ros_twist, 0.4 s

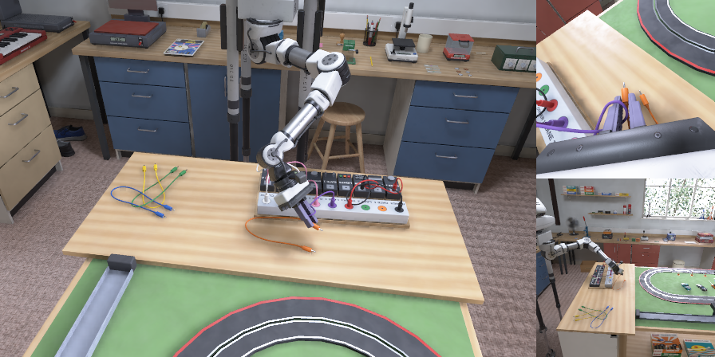R 849 247 80, 33 61 -72, 88 -48 -1, 12. Base. Camera 1778 253 890, -80 -12 -58, -16 99 2

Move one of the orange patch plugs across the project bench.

twist: {linear: {x: -0.011, y: -0.046, z: 0.240}, angular: {x: -0.04, y: 0.03, z: -0.30}}
gripper: {position: 0.000}
cmd_vel: {linear: {x: 0.000, y: 0.000}, angular: {z: 0.000}}
